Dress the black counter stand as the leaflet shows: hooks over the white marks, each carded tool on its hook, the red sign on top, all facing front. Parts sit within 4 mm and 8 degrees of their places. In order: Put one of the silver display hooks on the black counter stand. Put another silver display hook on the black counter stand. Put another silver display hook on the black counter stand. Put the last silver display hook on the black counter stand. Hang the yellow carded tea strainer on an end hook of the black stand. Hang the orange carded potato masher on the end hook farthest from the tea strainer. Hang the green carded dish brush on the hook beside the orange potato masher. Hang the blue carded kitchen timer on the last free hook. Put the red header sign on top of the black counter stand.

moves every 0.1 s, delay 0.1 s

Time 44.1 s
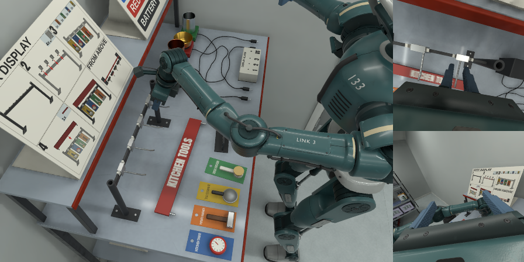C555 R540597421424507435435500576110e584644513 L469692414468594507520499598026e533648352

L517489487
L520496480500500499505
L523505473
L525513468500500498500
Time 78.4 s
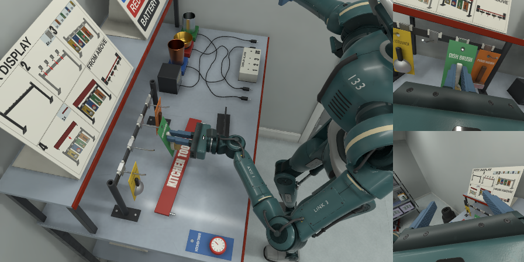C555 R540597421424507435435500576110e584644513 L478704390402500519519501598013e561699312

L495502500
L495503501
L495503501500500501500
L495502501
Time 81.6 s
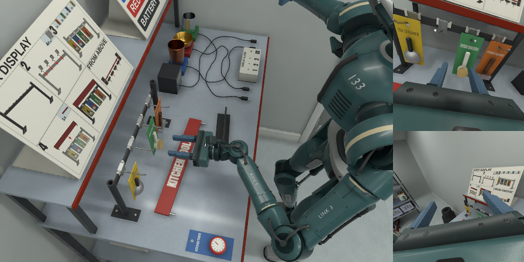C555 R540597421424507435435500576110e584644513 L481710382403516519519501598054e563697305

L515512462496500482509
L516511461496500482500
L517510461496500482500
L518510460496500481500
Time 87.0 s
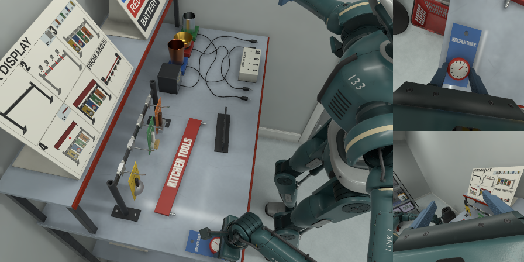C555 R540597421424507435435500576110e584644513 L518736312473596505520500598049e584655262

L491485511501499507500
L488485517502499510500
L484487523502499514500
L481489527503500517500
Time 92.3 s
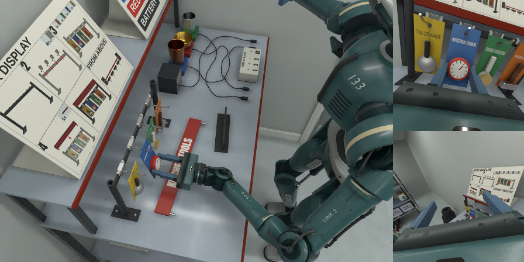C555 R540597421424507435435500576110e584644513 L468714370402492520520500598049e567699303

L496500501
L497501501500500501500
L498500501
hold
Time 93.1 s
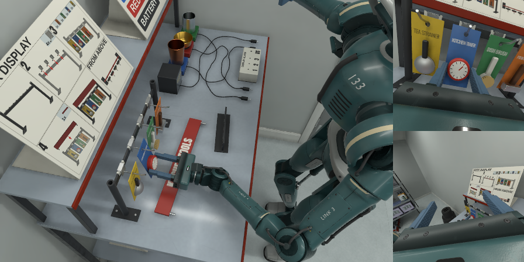C555 R540597421424507435435500576110e584644513 L466714370403489520520500598060e566699305

hold
hold
L503501499500500499500
L506501499
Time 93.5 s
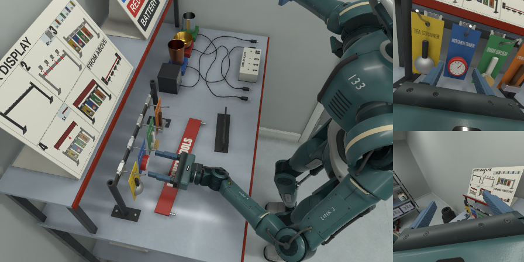C555 R540597421424507435435500576110e584644513 L466715370403490520520500598068e566699305

L511501497499500497500
L516501496499500495505
L518502494500501493500
L517504493502502491503
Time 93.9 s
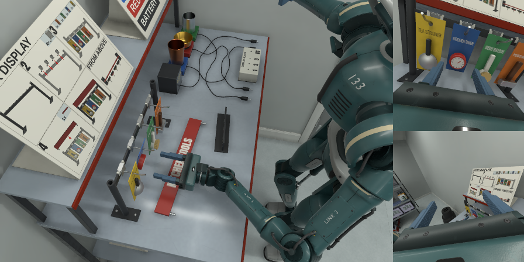C555 R540597421424507435435500576110e584644513 L472715369402497521521499598073e569699300

L510506492504504488500
L504508492506506487500
L498508492508506486500
L496509492509506484500
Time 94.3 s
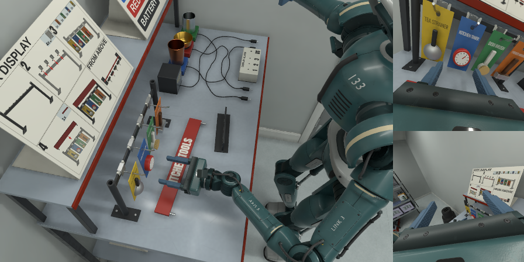C555 R540597421424507435435500576110e584644513 L475718366404511527526489596071e571696294

L495508493509505484500
L495507493508505483500
L496506495508503482500
L498504496507501482500
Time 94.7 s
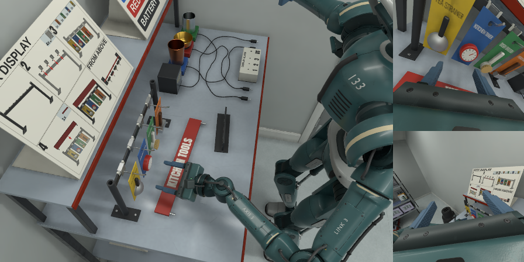C555 R540597421424507435435500576110e584644513 L473721363411529536527470591071e568689288

L500503498506500482500
L500502499505498482500
L502502501504495482500
L503501502503494482500
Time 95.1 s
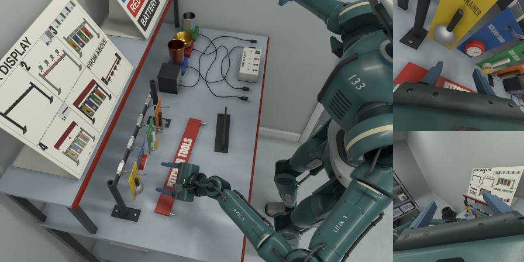C555 R540597421424507435435500576110e584644513 L473722362421549537513455588071e560677285

L505500504502492482500
L506500505501491482500
L507500507501490483500
L507500507500489484500
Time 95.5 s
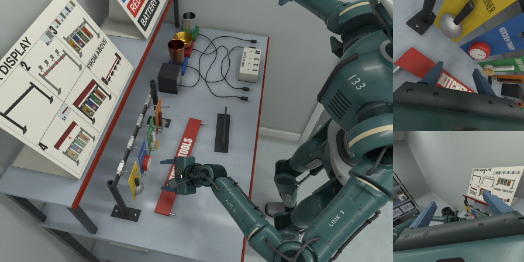C555 R540597421424507435435500576110e584644513 L475722364431566530493452587071e556672287

L508500509499488485500
L508501510498487485500
L508502510498486486500
L509502511497486487500
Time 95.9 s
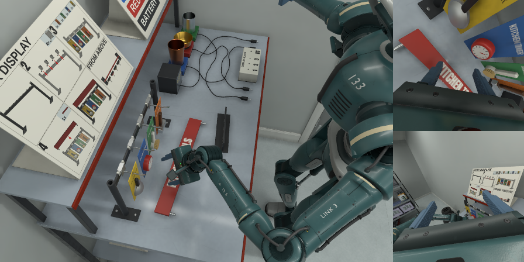C555 R540597421424507435435500576110e584644513 L478723367443580518467457584071e550671294

L510503512497486488500
L511504513497485489500
L511504514496484490500e486500530
L511505515495484490500
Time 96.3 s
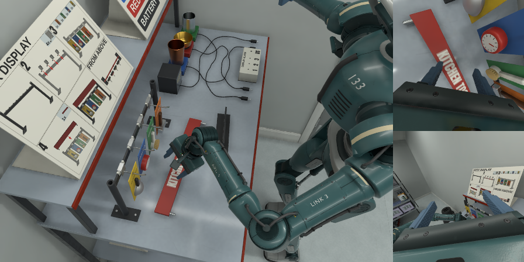C555 R540597421424507435435500576110e584644513 L483724373455589503443468576071e544672304

L510506516495483491500
L510506516495483492500
L509506517495483492500
L507506517494483493500
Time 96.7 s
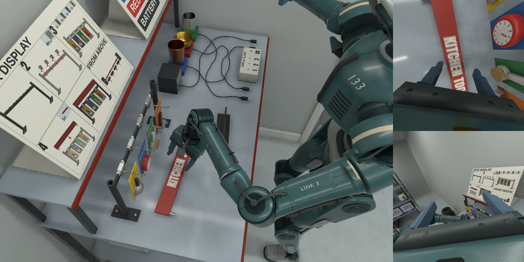C555 R540597421424507435435500576110e584644513 L487726379468594487422482561071e539673319

L504505517494483494500
L503504517494483494500
L501503515495484495500
L501503513495486496500
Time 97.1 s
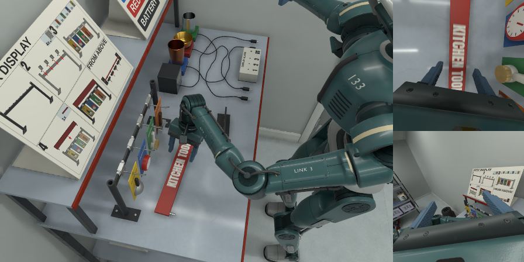C555 R540597421424507435435500576110e584644513 L489728387483595473409495540071e537673336

L500502509496489497500
L500500506497493499500
L500500503498496500500
L500500501
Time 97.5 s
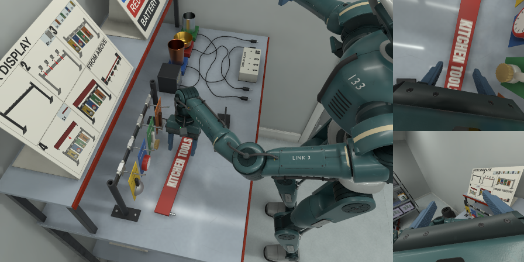C555 R540597421424507435435500576110e584644513 L489729390490593466404500527071e538671349

hold
hold
L499502497
L499504495
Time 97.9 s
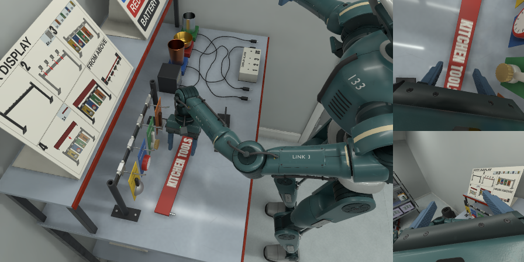C555 R540597421424507435435500576110e584644513 L489729390491593465403500526071e538671350

L498508491
L498510488
L498512487
L498513488
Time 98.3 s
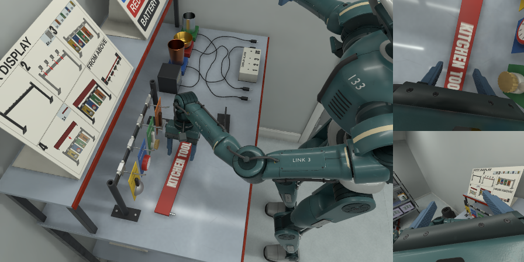C555 R540597421424507435435500576110e584644513 L488732386491593465403500526071e538673347

L499513492
L500511496
L500507499
L500504500
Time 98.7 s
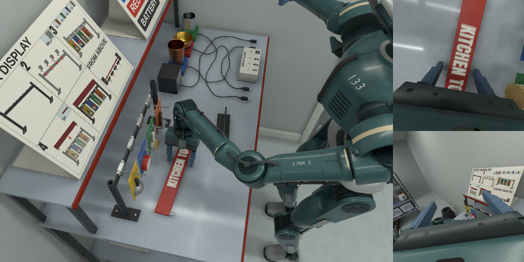C555 R540597421424507435435500576110e584644513 L488737383491593465403500526071e539675345

L500502500
hold
L500501500500500500471
hold
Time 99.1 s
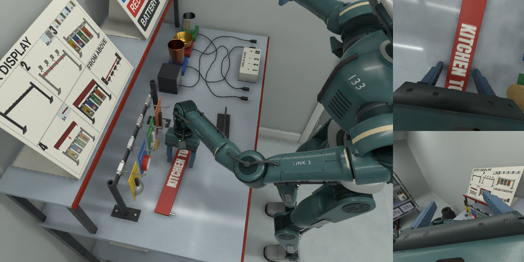C555 R540597421424507435435500576110e584644513 L488738383491593465403500526067e539675345

hold
hold
hold
hold
L499500500
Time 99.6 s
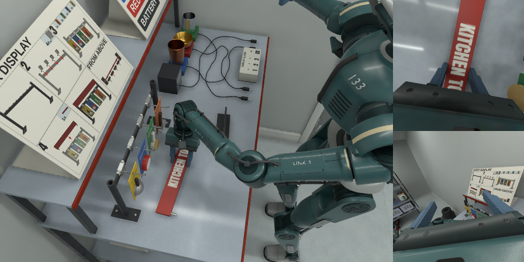C555 R540597421424507435435500576110e584644513 L488738383491593465403500526050e539675345

L499498500500500500490
L499495500
L499490500501500502500
L499485500502500504500
L499481500503500507500
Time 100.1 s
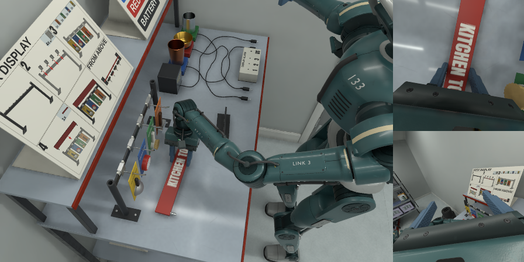C555 R540597421424507435435500576110e584644513 L487736383490593466403499526049e539675344

L498478501504501511500
L498477500504500514500e497495476
L498476499505500516500
L498475498505500517500
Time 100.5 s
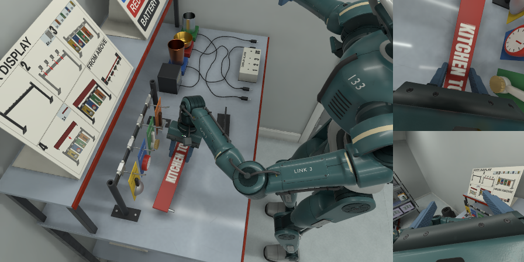C555 R540597421424507435435500576110e584644513 L487728383475592471405483526049e538674335

L499476497505500517500
L499474497505499517500
L498473496505499517500
L497471495505499518500
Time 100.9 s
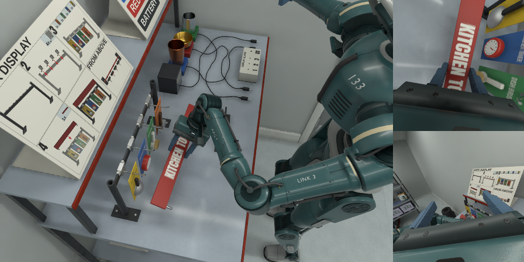C555 R540597421424507435435500576110e584644513 L486717382453585477412458524049e538672325

L497471495505500517500
L497470495505500517500
L495469495505499517500
L493468497504498517500
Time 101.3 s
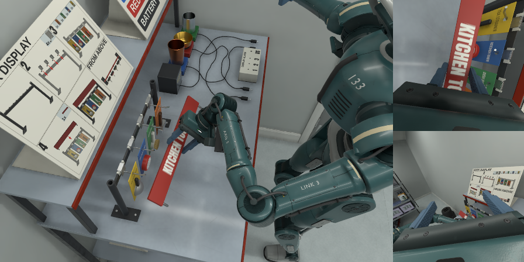C555 R540597421424507435435500576110e584644513 L485703380430570483428433519049e539670316

L491467498504499518500
L488467499504499518500
L486467500504498517500e497491498
L483468502503498517500e496490501
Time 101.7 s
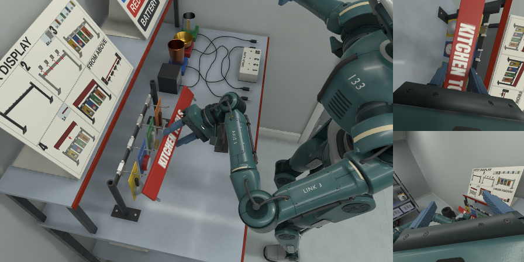C555 R540597421424507435435500576110e584644513 L481691379417553485445417514049e538668314

L480469504503499518500e496492503
L478472504504499518500e497495504
L476473504504498518500
L473476504504498518500
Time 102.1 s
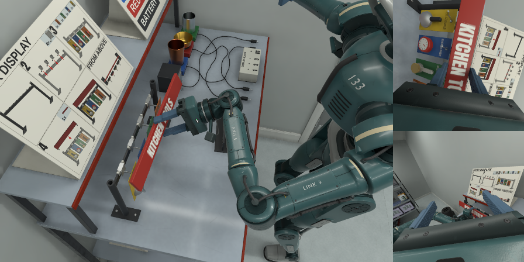C555 R540597421424507435435500576110e584644513 L473678380406531485468406508049e537665315

L472480504503499517500
L474484504503500515500
L478489503502500512500
L483494502502499509500
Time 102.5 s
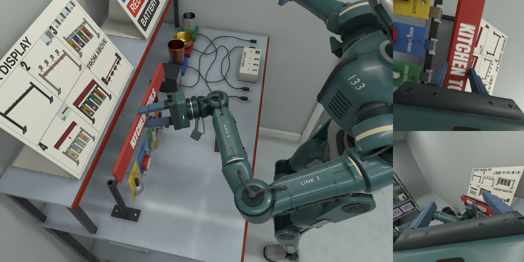C555 R540597421424507435435500576110e584644513 L461669382402508484491400503049e536665319

L489497501501499505500
hold
L499499500
hold
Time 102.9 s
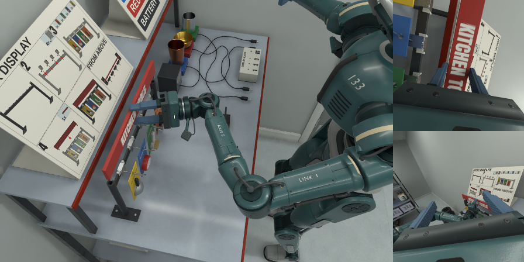C555 R540597421424507435435500576110e584644513 L456667382401500483500400501049e535665322

hold
L499501500
L498503500
L498504501
L498505501501500500500
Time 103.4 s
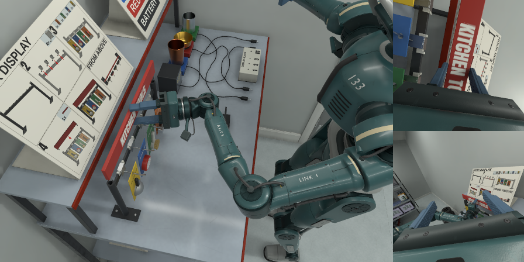C555 R540597421424507435435500576110e584644513 L456668382401500483500400501049e535665322

L497505501
L497505500
L498505500
L499506500
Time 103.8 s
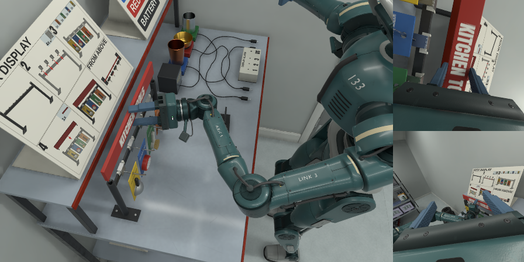C555 R540597421424507435435500576110e584644513 L454670383401500483500400500049e536666323

L500506500
L500505500
L500505500e500499500
L500505500
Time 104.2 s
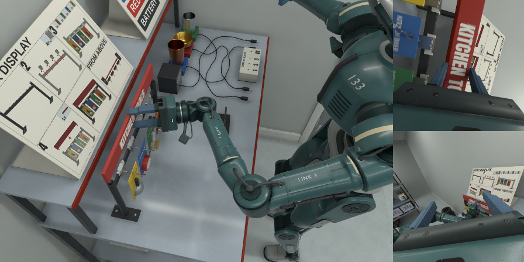C555 R540597421424507435435500576110e584644513 L454672383401500483500400500049e536667323

L500506500
L500506501
L500506501
L500506501
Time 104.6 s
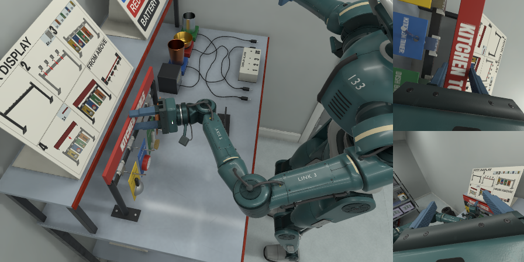C555 R540597421424507435435500576110e584644513 L454675383401500483500400500049e536668324

L500505501
L500504501
L500504500501501500500
hold
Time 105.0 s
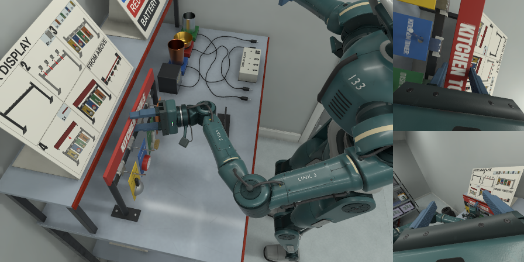C555 R540597421424507435435500576110e584644513 L454677383401499483501400501049e536669324

hold
L499500500500500500500
hold
hold
hold
L500500500
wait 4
L500500500500500500514
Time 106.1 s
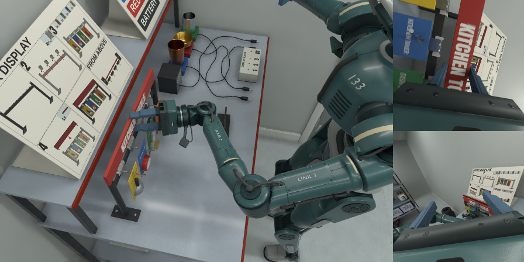C555 R540597421424507435435500576110e584644513 L454677383401499483501400501049e536669324

L500500500500500500511
hold
hold
L501501500
L504503501500500499500
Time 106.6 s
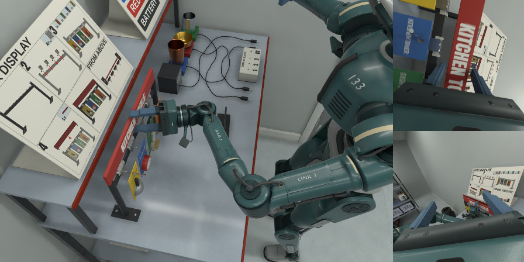C555 R540597421424507435435500576110e584644513 L454677383401499483501400501060e536669324

L510504501
L516502500501500500500
L522500500501501500500
L529499499500502500500
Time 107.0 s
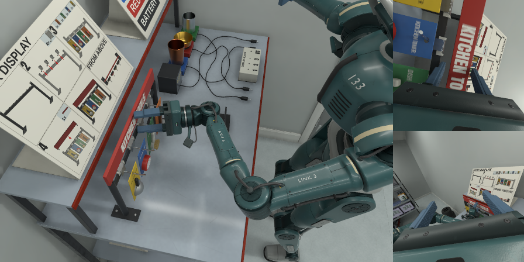C555 R540597421424507435435500576110e584644513 L458678383401500483500400500060e537670323

L536498498500503501500
L542496495501505502500e506501479
L547494494501507502500
L549493492501508502500
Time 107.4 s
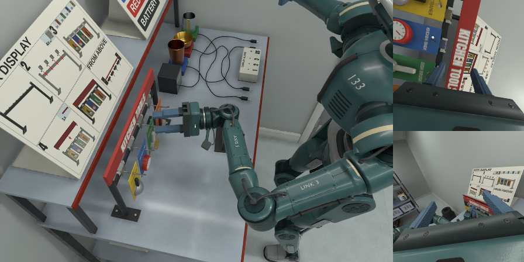C555 R540597421424507435435500576110e584644513 L473677382401499488501400499060e539671316

L549494492501508502500
L545493492501508502500e509500478
L536494494500506502500e506498484
L524496496500504501500
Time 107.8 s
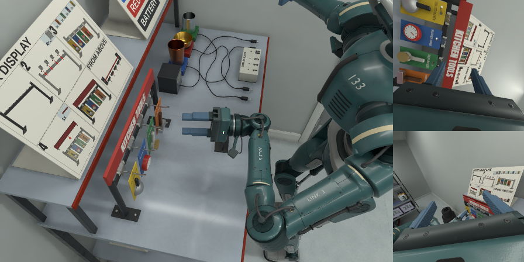C555 R540597421424507435435500576110e584644513 L495674379400496502504400498060e544672304

L514498498500502501500
hold
hold
L500500500
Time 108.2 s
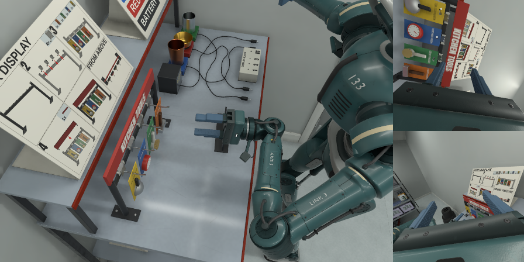C555 R540597421424507435435500576110e584644513 L501673378400495504505400498060e545672302

L500500500
hold
hold
hold
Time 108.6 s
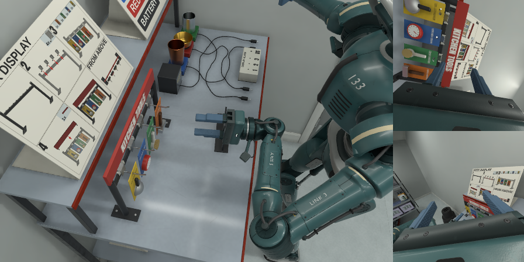C555 R540597421424507435435500576110e584644513 L501673378400495504505400498060e545672302

hold
hold
hold
hold
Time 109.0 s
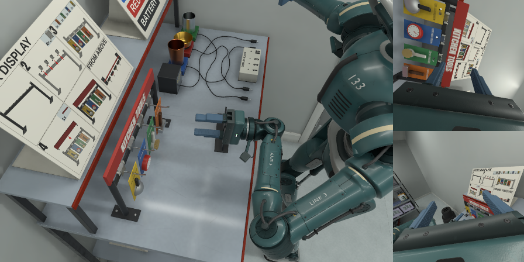C555 R540597421424507435435500576110e584644513 L500673378400495504505400498060e545672302

done
